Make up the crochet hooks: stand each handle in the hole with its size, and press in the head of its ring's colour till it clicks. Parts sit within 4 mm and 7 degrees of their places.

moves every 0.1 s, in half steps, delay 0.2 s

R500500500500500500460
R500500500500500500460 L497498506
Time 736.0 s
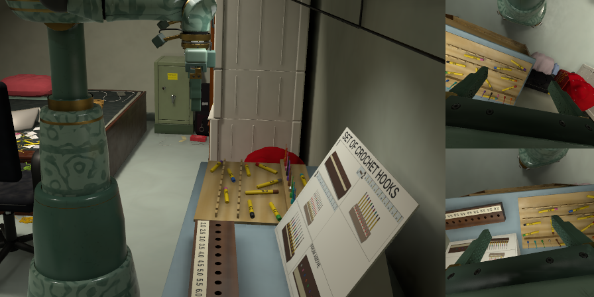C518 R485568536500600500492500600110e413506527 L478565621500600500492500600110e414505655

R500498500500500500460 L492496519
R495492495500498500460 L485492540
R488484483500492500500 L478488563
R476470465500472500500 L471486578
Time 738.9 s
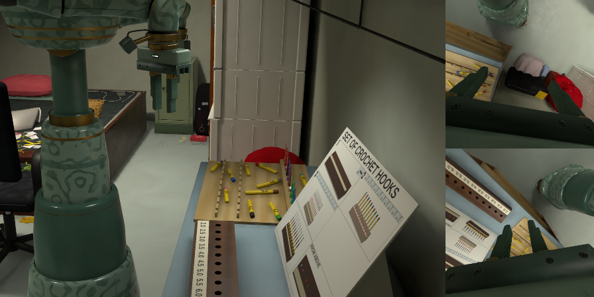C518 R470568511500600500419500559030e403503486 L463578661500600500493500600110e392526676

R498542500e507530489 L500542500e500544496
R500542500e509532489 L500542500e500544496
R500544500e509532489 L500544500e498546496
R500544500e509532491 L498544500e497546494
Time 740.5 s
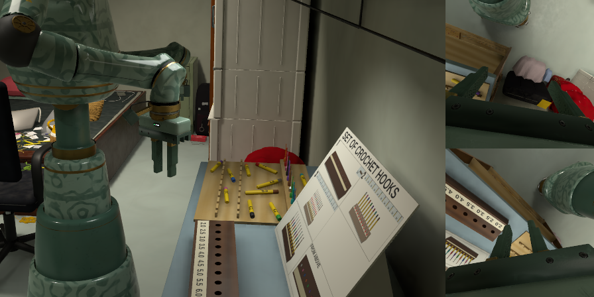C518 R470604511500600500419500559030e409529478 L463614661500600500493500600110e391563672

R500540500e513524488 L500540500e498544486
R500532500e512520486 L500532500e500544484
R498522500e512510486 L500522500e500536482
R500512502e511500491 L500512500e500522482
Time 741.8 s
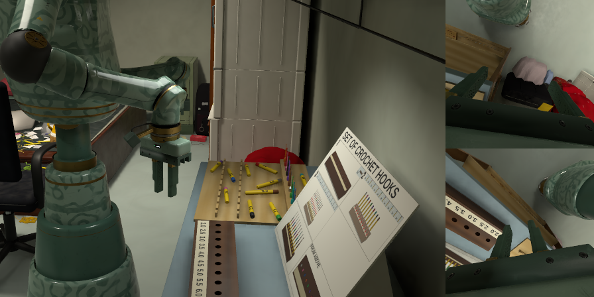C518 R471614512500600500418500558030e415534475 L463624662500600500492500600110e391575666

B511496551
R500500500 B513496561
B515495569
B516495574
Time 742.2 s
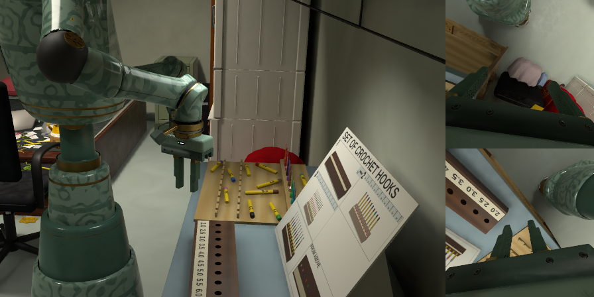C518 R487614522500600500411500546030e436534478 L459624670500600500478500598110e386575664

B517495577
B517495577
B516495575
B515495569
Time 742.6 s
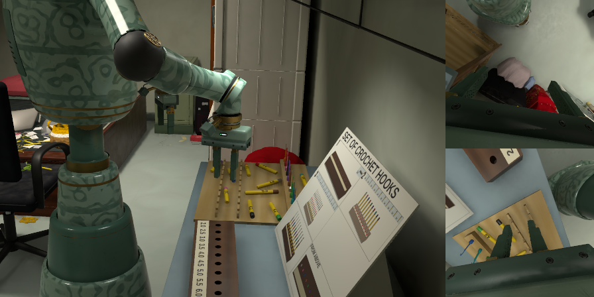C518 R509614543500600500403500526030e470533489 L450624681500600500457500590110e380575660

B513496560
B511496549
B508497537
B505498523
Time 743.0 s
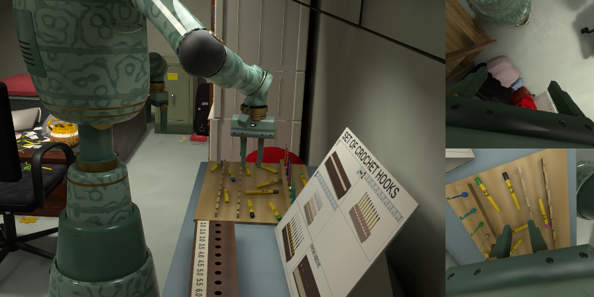C518 R524614564500600500400500508030e494533503 L440624689500600500442500581110e376575656

B502500510
hold
hold
hold
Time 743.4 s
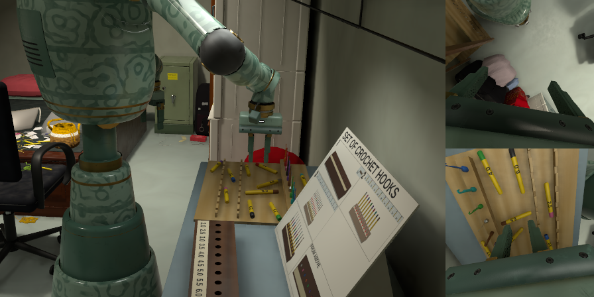C518 R526614570500600500400500504030e500533508 L438624691500600500439500579110e375575655

hold
hold
Re478526501
Re456550503
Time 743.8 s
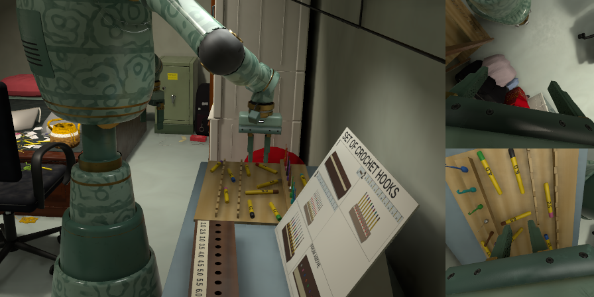C518 R526614569500600500400500504030e500533507 L438624691500600500439500579110e375575655

R498500500e443564509
Re440568517
R500500500e437570526
R502500500e436570534
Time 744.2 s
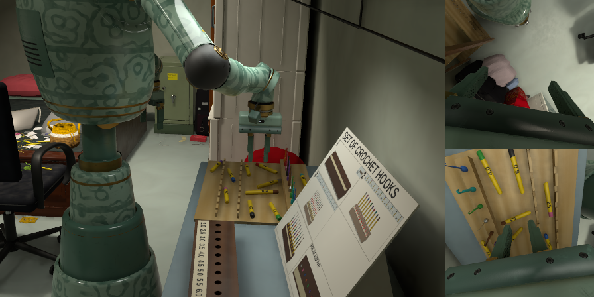C518 R526614570499600500400499504030e489545509 L438624691500600500439500579110e375575655

Re435568544
Re434566554
R500500500e437562564
Re441558574
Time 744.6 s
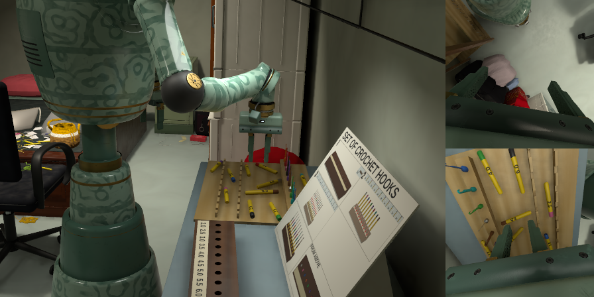C518 R526614569499600500400499504030e476559518 L438624691500600500439500579110e375575655

Re448548573
hold
hold
hold
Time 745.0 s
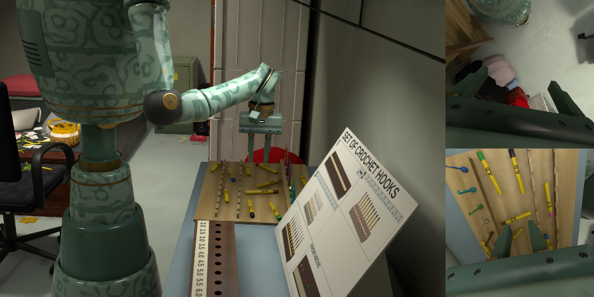C518 R526614569499600500400499504030e466568531 L438624691500600500439500579110e375575655

R506508503500490498500
R513516506500478498500e510500503
R517524510500456500500e520496498
R519526510502436500500e529490488
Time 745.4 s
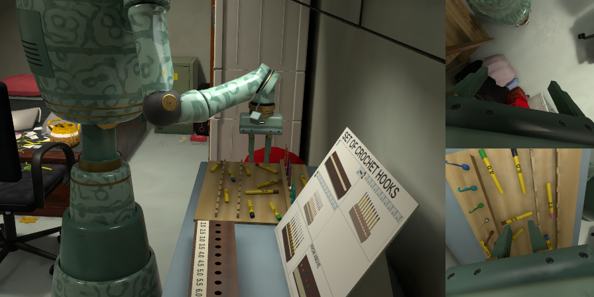C518 R527616570500600500400500497030e467568531 L438624691500600500439500579110e375575655

R519524508502424500500e530486484
R517522508502422498500
R517522508502422498500
R517524508502424500500
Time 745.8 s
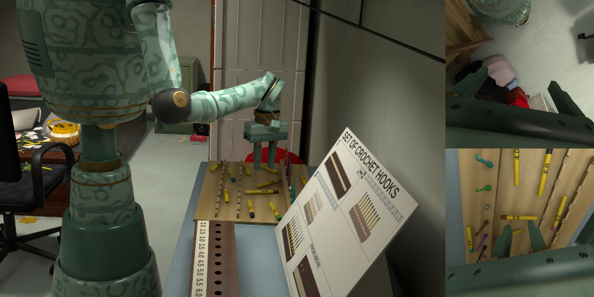C518 R531621572500600500414500449030e474566528 L438624691500600500439500579110e375575655

R517522508500424500500
R515522508500422498500e526490499
R517522508502422498500e525492503
R515524508502422500500e525492505
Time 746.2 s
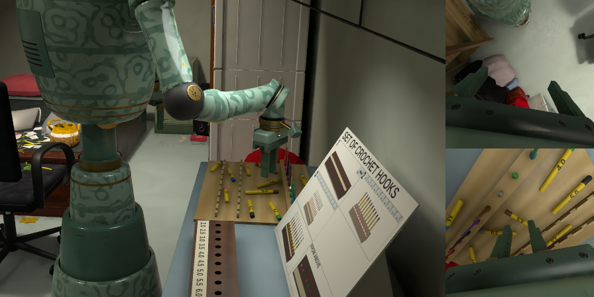C518 R535626573500600500454500411030e480563527 L438624691500600500439500579110e375575655

R519526510502426500500
R519526510500432500500
R517520508500454498500
R511514505502478498500
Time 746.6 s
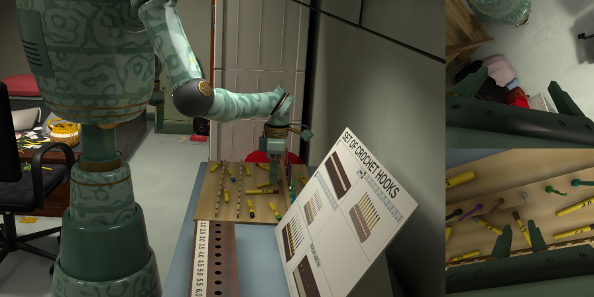C518 R539632575499600500505500400030e486561529 L438624691500600500439500579110e375575655

hold
hold
R500500500500500500500
hold
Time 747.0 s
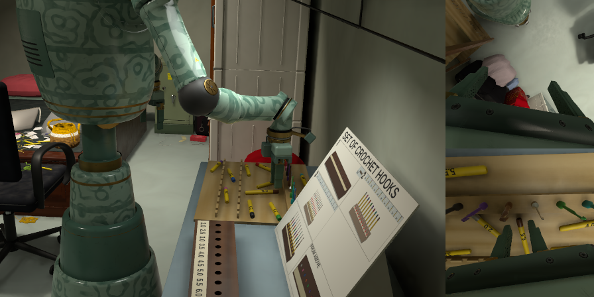C518 R540634576500600501515501401030e487561529 L438624691500600500439500579110e375575655

hold
R500514502500500500493
R500528502
R500532502500502500500
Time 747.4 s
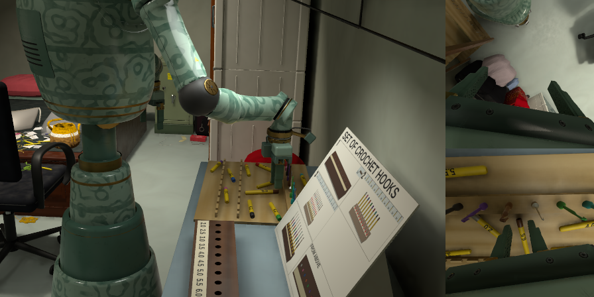C518 R540635576500600501515501401022e487561530 L438624691500600500439500579110e375575655

R498524500
R498514500
hold
hold
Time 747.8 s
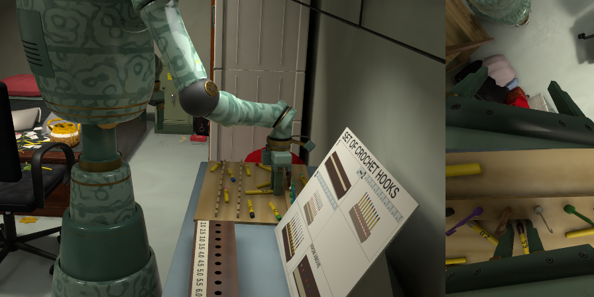C518 R540640576500600501514501401023e487562532 L438624691500600500439500579110e375575655

R500500498500500500477
hold
hold
hold
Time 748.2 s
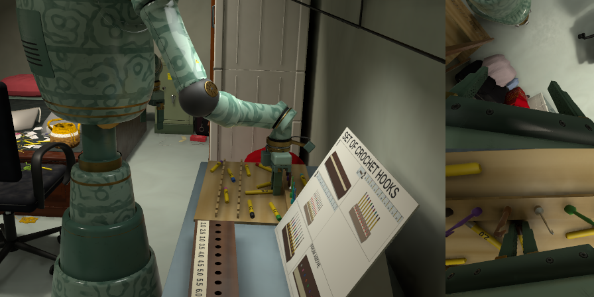C518 R540640576500600501514501401011e487562532 L438624691500600500439500579110e375575655

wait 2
R500488498
R497476490
R488458467500506500500e485488460
R477446440500514498500
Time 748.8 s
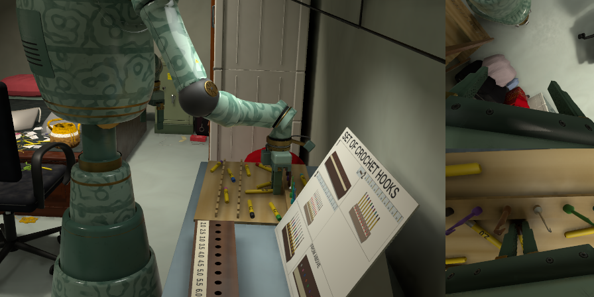C518 R540638575500600501514501401010e487562531 L438624691500600500439500579110e375575655

R467444409500534496500
R458452388499552494500e436458401
R455460381499570492500e421460413
R458464384497580490500e413466432
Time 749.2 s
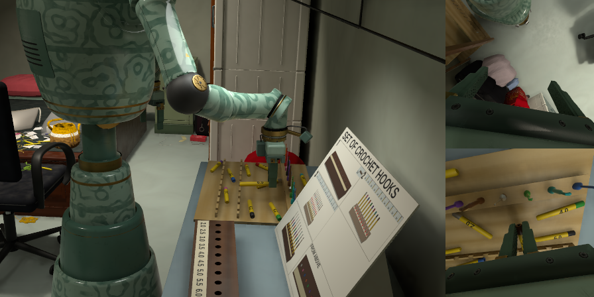C518 R534627559503600501492501400010e478555513 L438624691500600500439500579110e375575655

R460466388493584489500e413472450
R460466388491586489500e413478466
R458464384484584486500e411482477
R455464379475578481500e410488489
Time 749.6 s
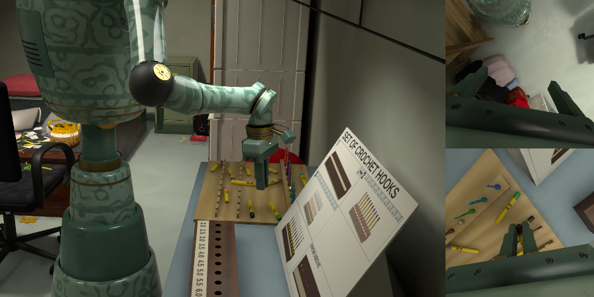C518 R526620536510599494439501421010e460549502 L438624691500600500439500579110e375575655

R455464377458564473500e413494501
R455464377442548467500e421498512
R457466382429532464500
R461468392421520465500
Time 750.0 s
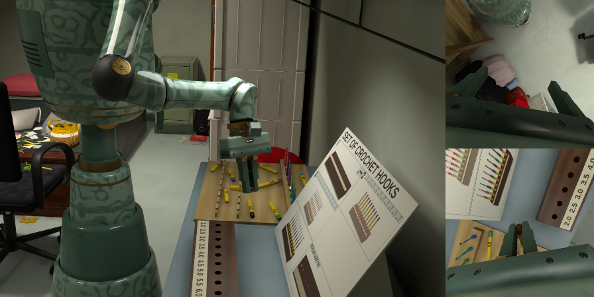C518 R516612511518591462410500456010e442547501 L438624691500600500439500579110e375575655

R461468398417514468500
R461468398418512470500
R463468392418510474500
R464470384422510475500e503510510
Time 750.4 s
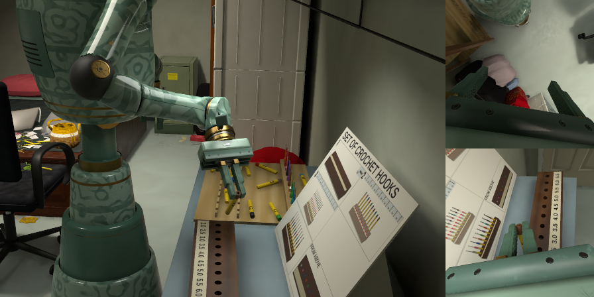C518 R509606489528551419406500467010e433548505 L438624691500600500439500579110e375575655

R475482374435508480500e520506498
R488494370454506485500e535502488
R501506389475504493500
R506510415
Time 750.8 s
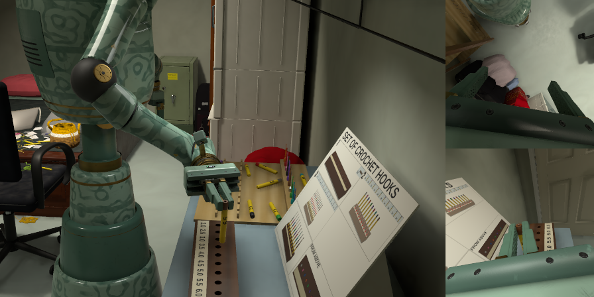C518 R504602463528505404404500472010e437549505 L438624691500600500439500579110e375575655

R508510447498500500500
R505508471
R503504490
hold
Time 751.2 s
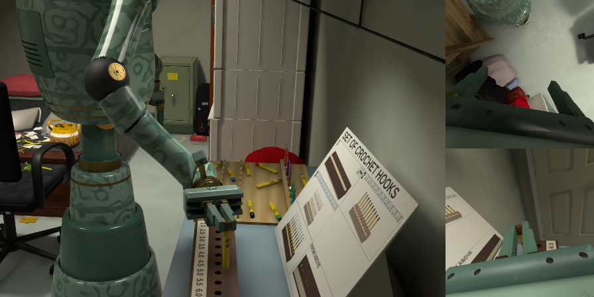C518 R505603450527500404404500473010e442548503 L438624691500600500439500579110e375575655

hold
hold
R496500480
R491502459
R489502441
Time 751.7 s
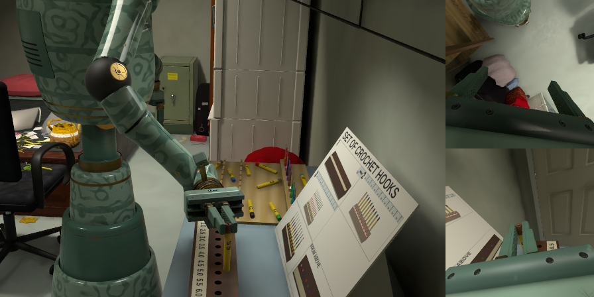C518 R505604450527501404404500473010e443548502 L438624691500600500439500579110e375575655

R486500437
R487500445
R491500459
R495504472
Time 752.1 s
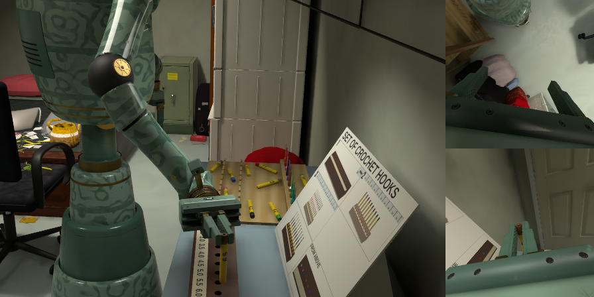C518 R503604438527500404404500473010e445545499 L438624691500600500439500579110e375575655

R496506480
R499512490
R500516498
R500518500
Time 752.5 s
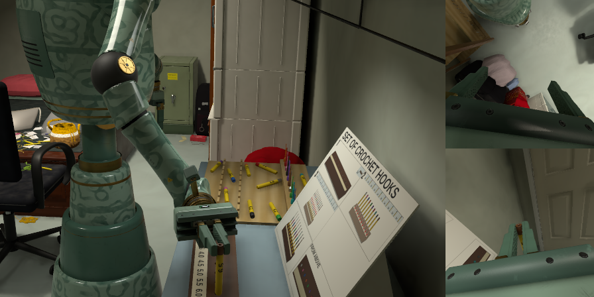C518 R501605432527500404404500473010e448546499 L438624691500600500439500579110e375575655

R498520500
R500524500
R500528502
R500532502
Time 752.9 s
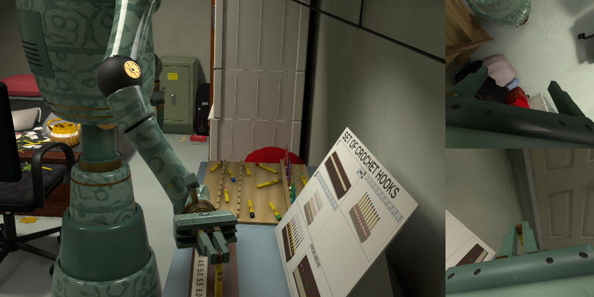C518 R501609432527500404404500473010e450549502 L438624691500600500439500579110e375575655

R500532502
R500526500
R500518500
hold
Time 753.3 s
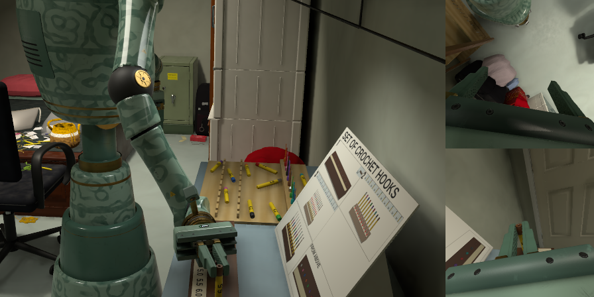C518 R502615432527500404404500473010e455554506 L438624691500600500439500579110e375575655

hold
hold
R500500500500500500513
hold
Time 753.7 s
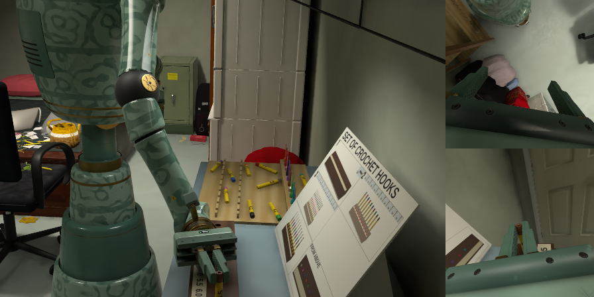C518 R502617432527501404404500473010e456555507 L438624691500600500439500579110e375575655

hold
hold
R497496506
R494490519
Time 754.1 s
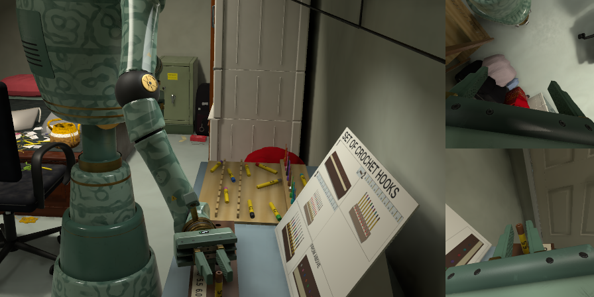C518 R502617432527501404404500473023e456555507 L438624691500600500439500579110e375575655

R485482546
R477470579
R479470607510502503500
R491482622525504507500e431478496
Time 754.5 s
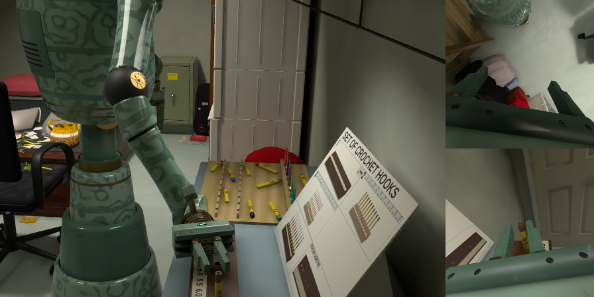C518 R499614442527501404404500473023e447552505 L438624691500600500439500579110e375575655

R507500626544506511500e451482498
R523518622560508515500e471488497
R530526617575510517506e486494498
R534528613581510516500
